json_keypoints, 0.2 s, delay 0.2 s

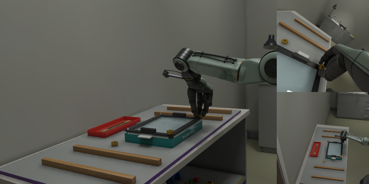R 497 -399 79, 1 0 -100, -48 -88 -1, 16, tips 19 39 148, 31 75 149, 7 74 149, -14 51 67. Base. Camera 451 879 370, 22 -96 -15, -97 -22 -6
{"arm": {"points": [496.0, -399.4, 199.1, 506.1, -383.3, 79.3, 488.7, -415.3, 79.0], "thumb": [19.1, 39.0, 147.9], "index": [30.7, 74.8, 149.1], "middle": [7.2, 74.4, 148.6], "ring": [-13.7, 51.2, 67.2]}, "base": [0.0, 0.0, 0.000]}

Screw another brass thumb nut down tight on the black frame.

{"arm": {"points": [498.7, -400.5, 200.3, 506.8, -393.3, 80.3, 491.0, -408.1, 80.3], "thumb": [22.8, 54.6, 143.1], "index": [29.9, 68.9, 147.8], "middle": [7.2, 67.8, 146.0], "ring": [-13.7, 51.3, 67.1]}}
